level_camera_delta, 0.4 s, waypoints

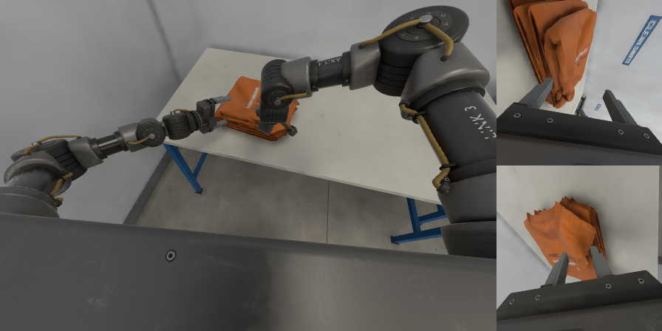R 79 498 489, 5 80 60, -42 56 -72, 42. L -91 492 534, 68 31 67, 22 -95 22, 95. Base. Head 5 60. Camera 642, 0 87 50, 100 0 0

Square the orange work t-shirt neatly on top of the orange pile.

R520507491500500500500 L500500500 E500500
